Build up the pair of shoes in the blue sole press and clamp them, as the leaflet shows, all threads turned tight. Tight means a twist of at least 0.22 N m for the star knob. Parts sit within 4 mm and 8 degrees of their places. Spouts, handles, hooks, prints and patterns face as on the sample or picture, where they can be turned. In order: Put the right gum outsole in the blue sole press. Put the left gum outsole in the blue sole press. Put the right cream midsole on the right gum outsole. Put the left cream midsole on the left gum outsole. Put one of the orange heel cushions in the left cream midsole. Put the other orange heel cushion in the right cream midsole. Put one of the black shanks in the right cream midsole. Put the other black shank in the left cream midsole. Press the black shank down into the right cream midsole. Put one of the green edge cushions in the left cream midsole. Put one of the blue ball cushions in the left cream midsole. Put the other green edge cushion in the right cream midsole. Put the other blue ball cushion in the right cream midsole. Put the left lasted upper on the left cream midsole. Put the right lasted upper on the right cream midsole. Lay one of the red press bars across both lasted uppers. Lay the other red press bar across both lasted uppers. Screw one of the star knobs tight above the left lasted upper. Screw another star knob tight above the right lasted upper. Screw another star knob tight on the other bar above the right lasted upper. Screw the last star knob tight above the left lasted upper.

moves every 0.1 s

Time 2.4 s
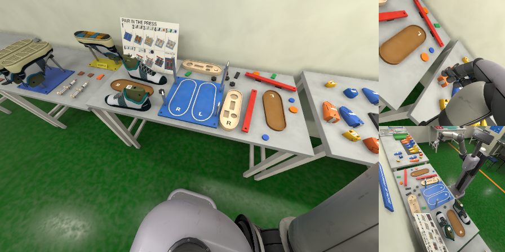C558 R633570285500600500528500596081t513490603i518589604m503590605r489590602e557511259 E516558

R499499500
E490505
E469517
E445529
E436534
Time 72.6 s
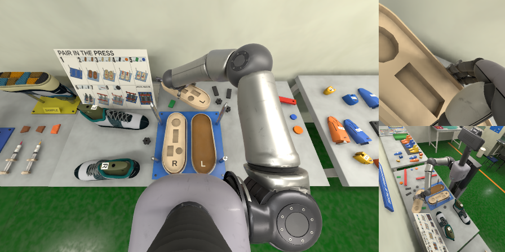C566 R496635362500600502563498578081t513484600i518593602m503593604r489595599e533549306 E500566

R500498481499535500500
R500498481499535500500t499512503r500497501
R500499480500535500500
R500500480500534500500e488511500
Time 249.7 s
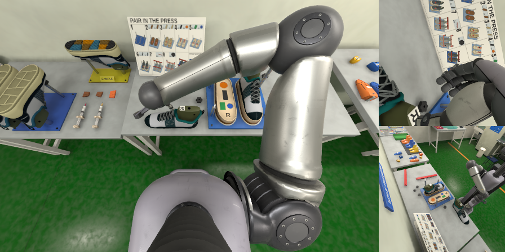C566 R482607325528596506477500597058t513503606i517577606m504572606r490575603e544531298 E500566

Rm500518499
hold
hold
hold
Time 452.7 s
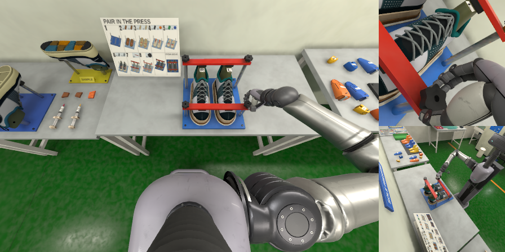C566 R573628335500600500487500599033t513516604i520561605m505563605r492534556e609569247 E500566

Rt501521495i499491498m500488497r500500498
Rt503533488i498484495m499482493
R499499499500503500500t504535486i498482495m499482493r500500497
R499499500500517500500t504535485i498481494m499481492
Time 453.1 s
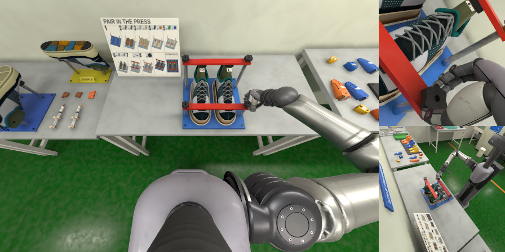C566 R573628335500600499492501600029t513519604i519560605m505561605r492534553e609569247 E500566

R499499500500533500500r500500498
R499499500500545500500r500500498
R499499500500550499500r500500498
R499499500500552499500
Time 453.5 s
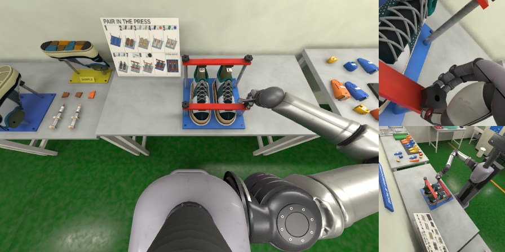C566 R573628335500600499538501593028t513519604i519560605m505561605r492534551e608567253 E500566

R499499501501552499500r500500498
R499499501501552500500
R499499500501552500500
R500499500500552500500t506535485r500501498e478495543
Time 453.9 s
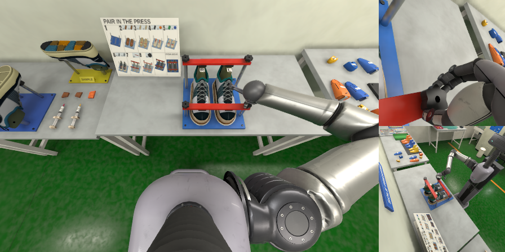C566 R573628336499600500584500554028t509519604i519559605m505561605r492534549e604562267 E500566

R500499500500552500500
R500499499500552500500
R499499498500549499500t512536485i498484495m499479492r500501499
R499499499500535499500
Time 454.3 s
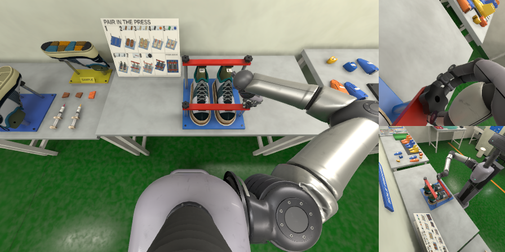C566 R573629335500600500600500498025t503520603i521557605m505558604r492535547e596562280 E500566

Rt517535485i497483495m500484494
hold
Rt520535485i496483494m499483493r500501500
hold
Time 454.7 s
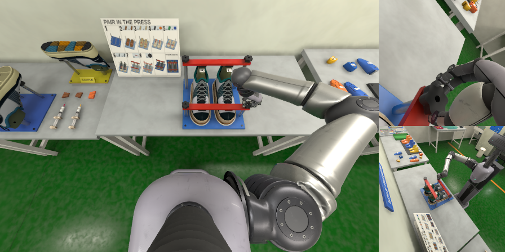C566 R573629335500600500599500490025t503521603i521557605m504558605r492536547e594562283 E500566

Rt521535484
hold
R499498500t512519495i498491497m501491497
Rt499500500i500499500m501500500
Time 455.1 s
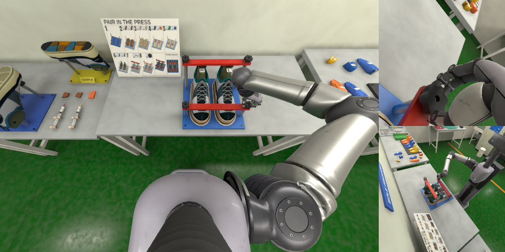C566 R573629335500600500599500490026t504520603i521558605m504559605r492537547e594562283 E500566

R499498501500502500500t499499500i500501500m500502500
Rt500498500i500502500m499503500
Rt501497500i500504500m499503500
Rt504492500i500508500m500507500r500499502
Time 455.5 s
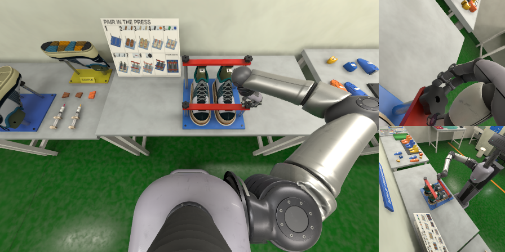C566 R573628336500600500599500488033t502517603i521562605m503562605r492537547e594562283 E500566

R499499499t508487501i499511500m501511500r500499504
Rt508491501i499508500m501508500r500499504
R499495499t506496501m501503500r500499505
R499487499m501500500r500499504
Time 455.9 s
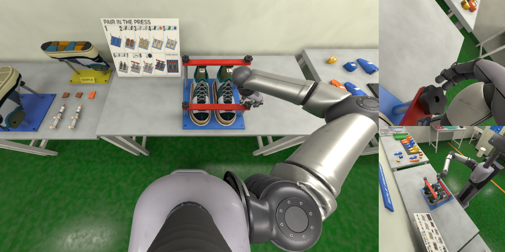C566 R573627335500600500599500488051t511507604i520571605m505571605r492535553e594562282 E500566

R499475500t502501500r500499504
R499463501e500478495
R500454504e496466495
R500448510e490457497
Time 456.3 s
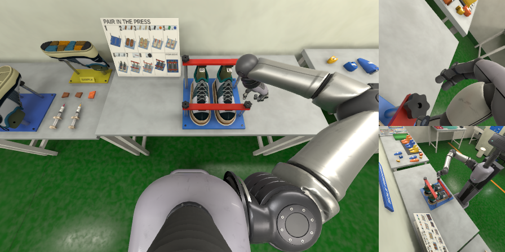C566 R573615336500600500599500488050t512508604i520571605m505571605r492534555e594555281 E500566

R499453518500500500500e484460502
R499467526e479468509
R499483526e481481511
hold
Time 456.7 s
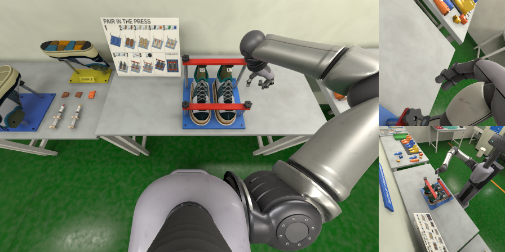C566 R573604344500600500599500488050t512508604i520571605m505571605r492534555e588544284 E500566

R500498507
hold
hold
hold
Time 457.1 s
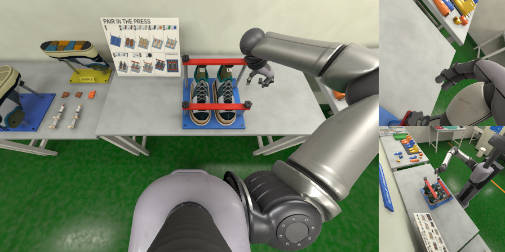C566 R573604345500600500599500488050t512508604i520571605m505571605r492534555e587543285 E500566

hold
hold
hold
hold
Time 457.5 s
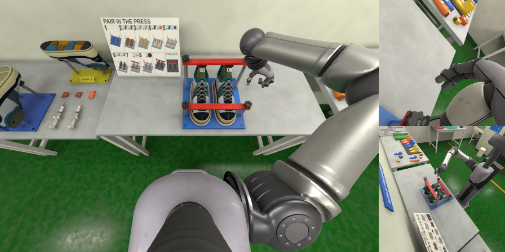C566 R573604345500600500599500488050t512508604i520571605m505571605r492534555e587543285 E500566

hold
hold
hold
hold
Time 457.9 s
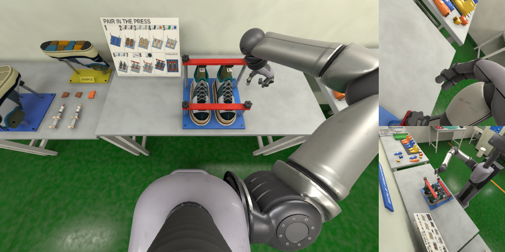C566 R573604345500600500599500488050t512508604i520571605m505571605r492534555e587543285 E500566

done
